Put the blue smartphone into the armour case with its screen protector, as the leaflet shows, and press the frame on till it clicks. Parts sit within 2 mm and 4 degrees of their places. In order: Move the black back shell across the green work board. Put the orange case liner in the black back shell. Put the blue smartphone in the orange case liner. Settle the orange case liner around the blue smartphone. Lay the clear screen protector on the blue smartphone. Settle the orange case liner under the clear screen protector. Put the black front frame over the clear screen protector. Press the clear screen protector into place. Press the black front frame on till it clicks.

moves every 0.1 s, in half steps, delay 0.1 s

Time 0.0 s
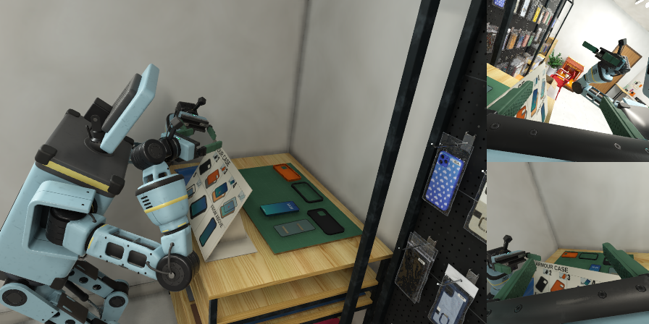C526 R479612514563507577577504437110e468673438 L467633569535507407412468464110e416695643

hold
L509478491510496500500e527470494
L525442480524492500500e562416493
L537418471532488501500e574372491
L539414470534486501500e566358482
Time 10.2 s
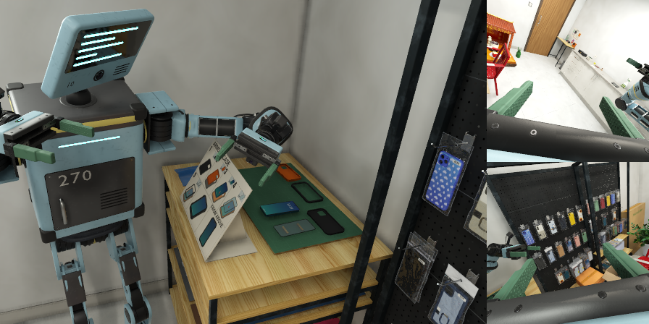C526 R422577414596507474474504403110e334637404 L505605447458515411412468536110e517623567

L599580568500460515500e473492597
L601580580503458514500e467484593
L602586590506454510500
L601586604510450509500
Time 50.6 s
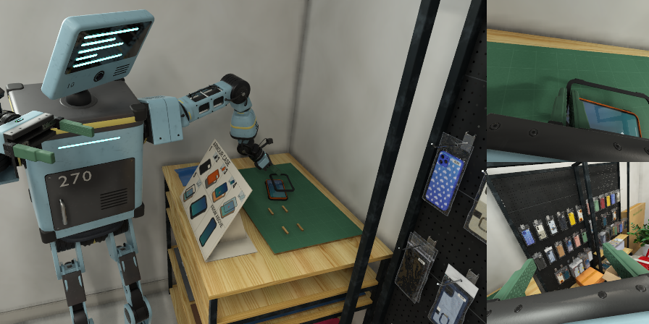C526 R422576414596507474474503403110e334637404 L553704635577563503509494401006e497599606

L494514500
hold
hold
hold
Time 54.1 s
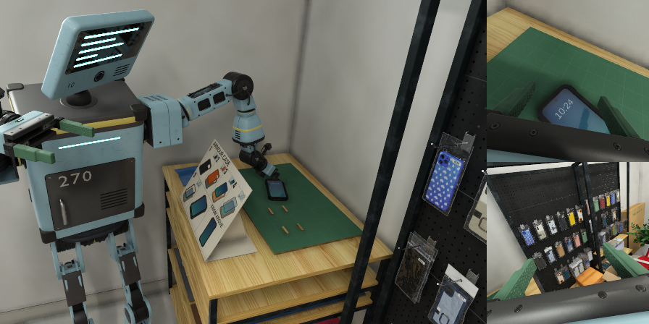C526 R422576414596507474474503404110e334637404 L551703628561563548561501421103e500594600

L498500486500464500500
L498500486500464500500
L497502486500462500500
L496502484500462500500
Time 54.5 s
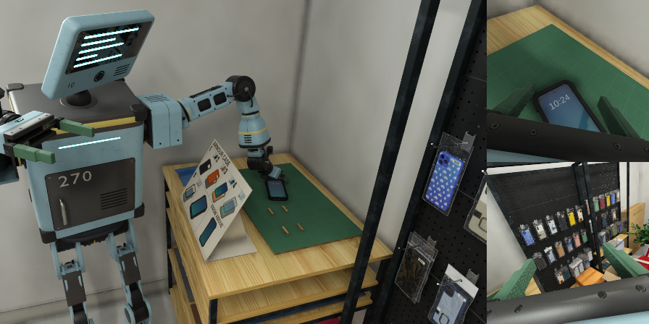C526 R422576414596507474474503403110e334637404 L551703624546563563580501440103e502596598

L498502484500464500500
L498502484500464500500
L496502484501464502500
L495502483499464503500
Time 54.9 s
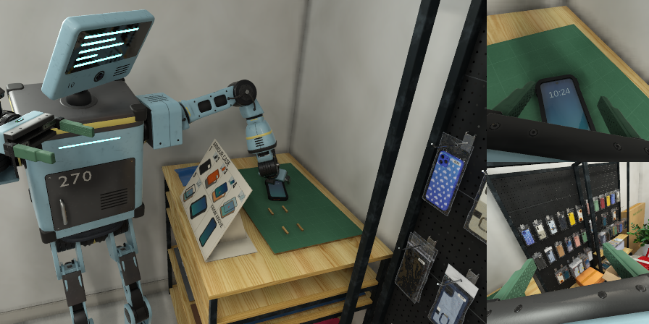C526 R422576414596507474474503403110e334637404 L550704621527563573594501465103e504601598

L497502482500464500500
L497502482500464500500
L496506484500466500500
L499510487500476500500
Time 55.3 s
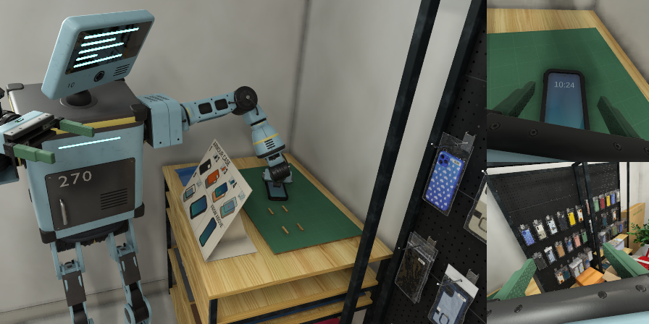C526 R422576414596507474474503403110e334637404 L549704617505563577600502492103e505609598

L499512492500486500500
L498508496500492500500
hold
hold
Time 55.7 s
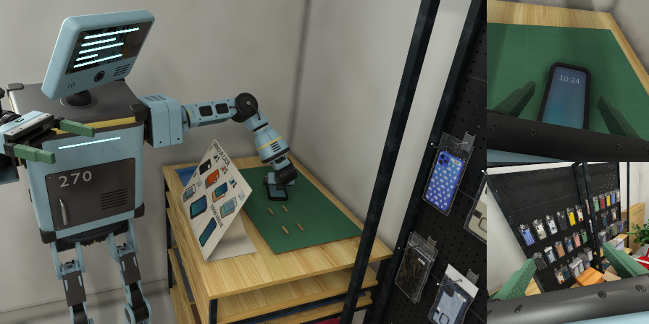C526 R422576414596507474474503403110e334637404 L549706615495563577600502505103e506615598

L501512502
L502522504501500497500
L502522504
L501514502
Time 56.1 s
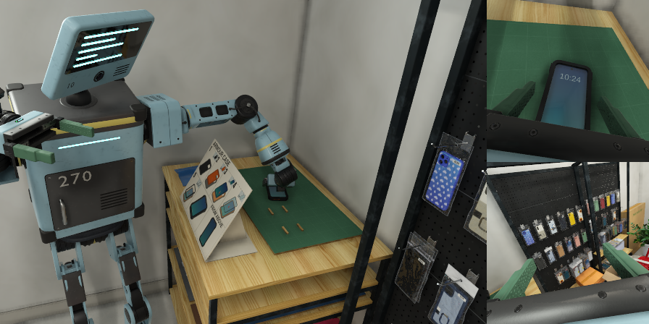C526 R422576414596507474474503403110e334637404 L549709615495563577600501506103e506617597

L500508500
L500502500
hold
hold
L500500500500500500467
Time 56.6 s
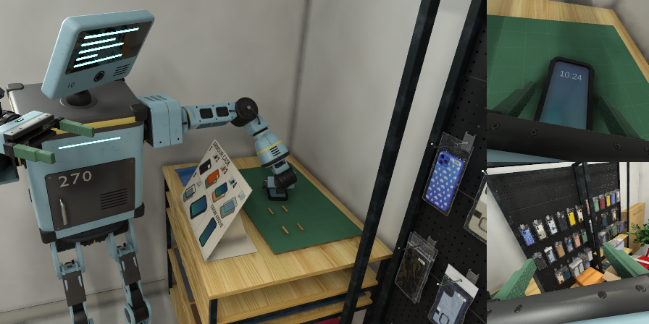C526 R422576414596507474474503403110e334637404 L549711615495563577600501506103e506619597

hold
hold
hold
hold
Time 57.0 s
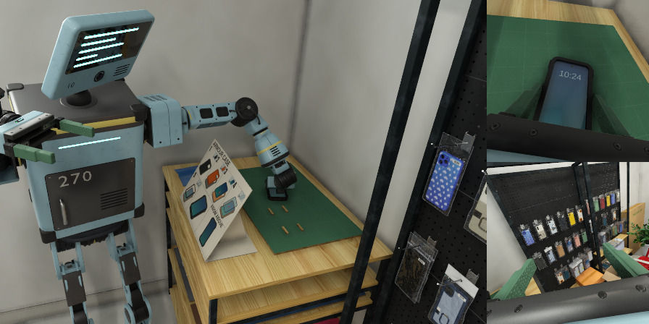C526 R422576414596507474474503403110e334637404 L549711615495563577600501506082e506619597

hold
L499510503497500499500
L500518506496502500500
L500520506
L500520504496500500500
hold
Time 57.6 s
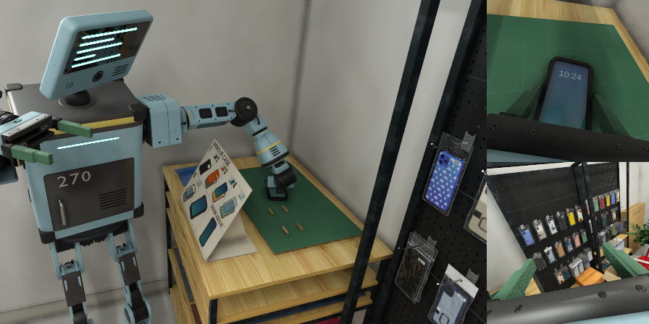C526 R421577414596507474474504404110e334637404 L549711616495564577600501505082e506619597

L500520504
L500518504
L501510502501500502500
L500500500503500501500
L500496500
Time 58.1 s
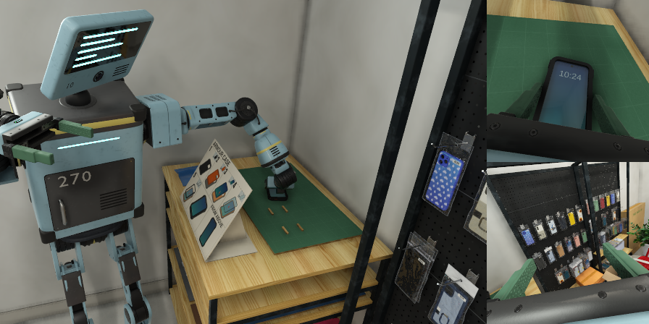C526 R422577414596507474474504403110e334637404 L549711615495563577600501506082e506619597

L500492500
L500492500
hold
hold
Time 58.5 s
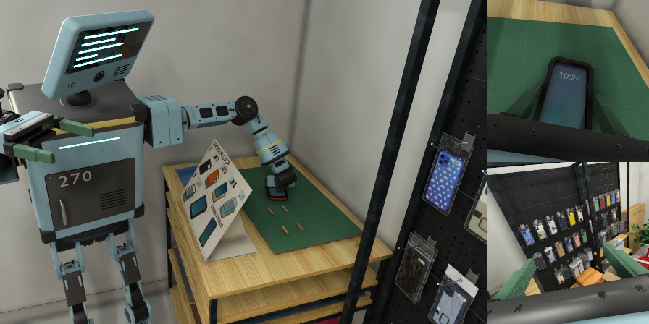C526 R422576414596507474474503403110e334637404 L549710615495563577600501505082e506618597

hold
L499518503496500502500
L500534506494500500500
L500528506
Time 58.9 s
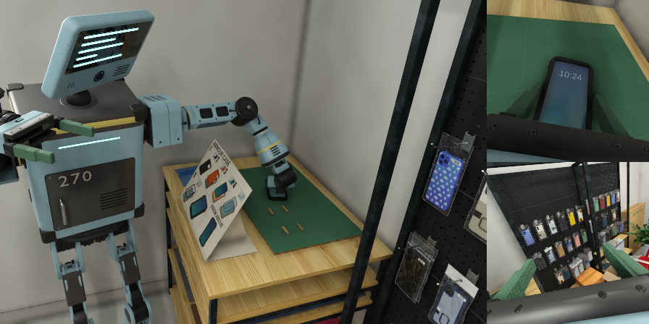C526 R422576414596507474474503403110e334637404 L549711616495564577600501506082e506619597

hold
hold
hold
L501512502498502501500
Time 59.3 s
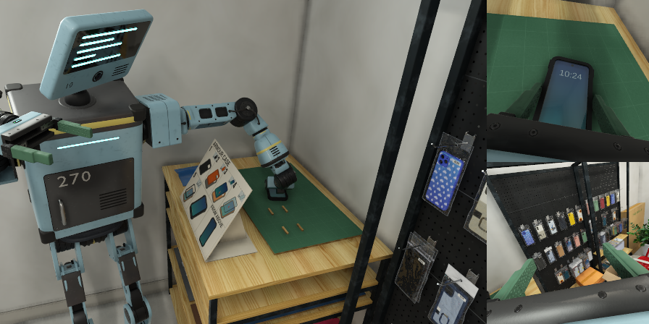C526 R421577414596507474474504404110e334637404 L549711616495564577600501506082e506620597

L500500500503502501500
L500494500
L500490500
hold
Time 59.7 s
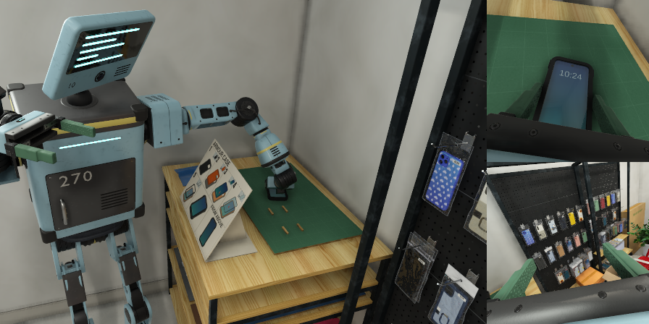C526 R423576415596507474474503403110e334637404 L549711616495563577600501505082e506619597

hold
hold
hold
L500504500500498500500
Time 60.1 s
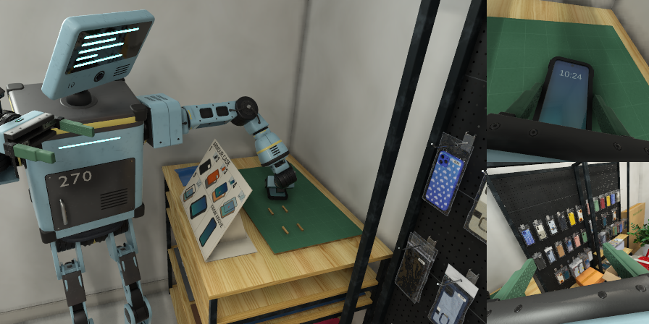C526 R422576414596507474474503403110e334637404 L549710616495563577600501505082e506618597

L500506500
L500504500
hold
hold
L500500500500500500518
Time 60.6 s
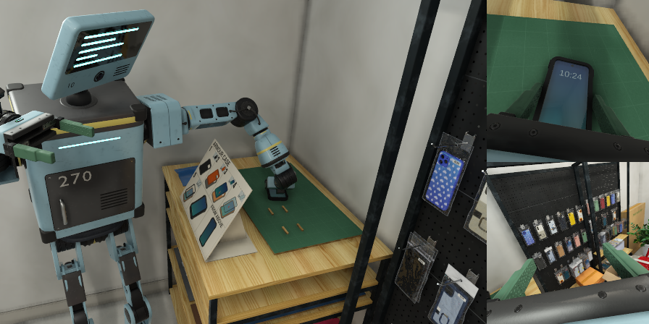C526 R422576414596507474474503403110e334637404 L549711615495563577600501506082e506619597

hold
hold
hold
L500486500
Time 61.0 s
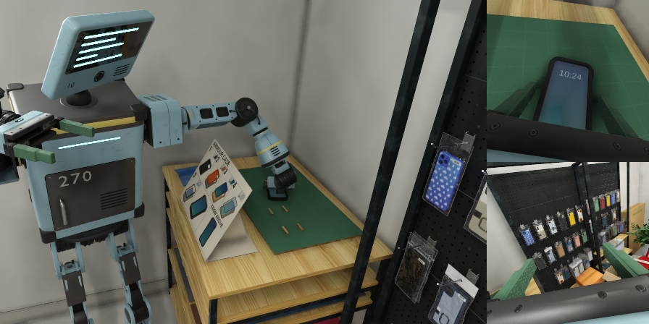C526 R422576414596507474474503403110e334637404 L549711616495563577600501506100e506619597

L502458499
L502432499
L500420500
L500412500e485432506
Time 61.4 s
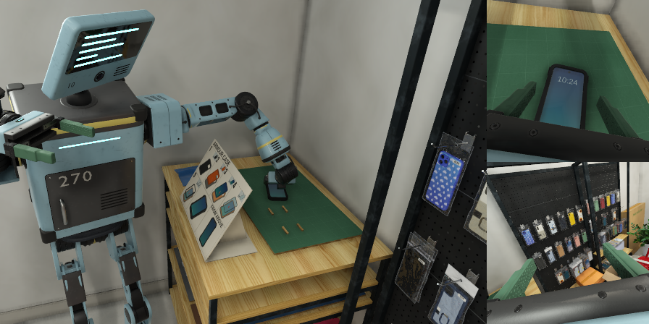C526 R422576414596507474474503403110e334637404 L549703615495563577600501505100e506612598

L502406499e480432508
L502428499
L498468501
L500494500
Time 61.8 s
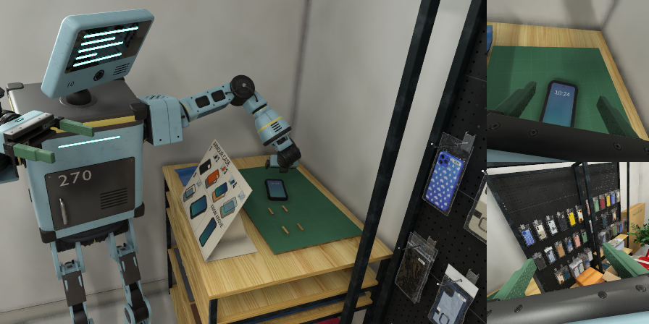C526 R422576414596507474474503403110e334636404 L549684615495563577600501505100e502598599

hold
hold
hold
hold
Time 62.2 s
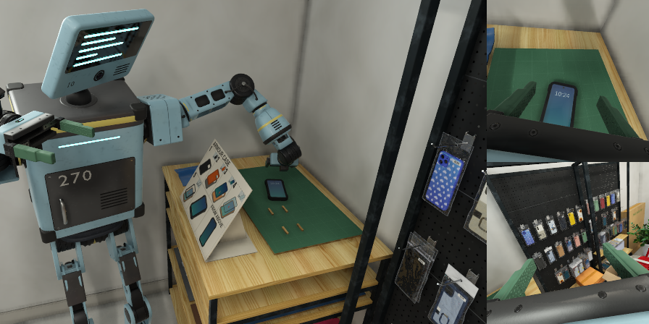C526 R422576414596507474474503403110e334637404 L549684615495563577600501506100e502597599

hold
hold
hold
hold
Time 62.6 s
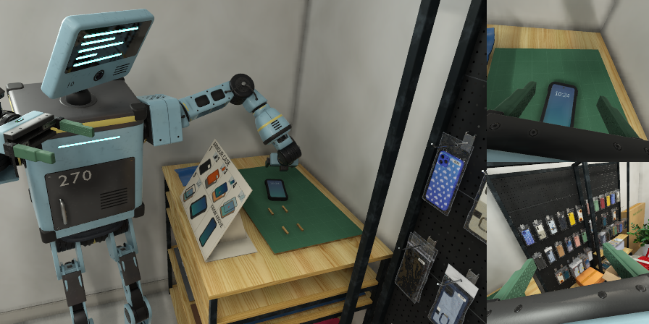C526 R422576414596507474474503403110e334637404 L549684615495563577600501506100e502597599

hold
hold
hold
hold
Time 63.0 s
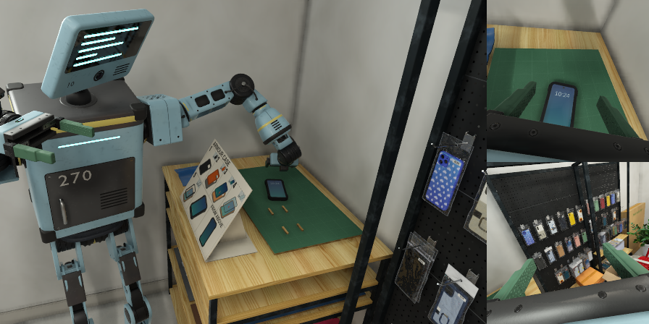C526 R422576414596507474474503403110e334637404 L549684615495563577600501506100e502597599

done
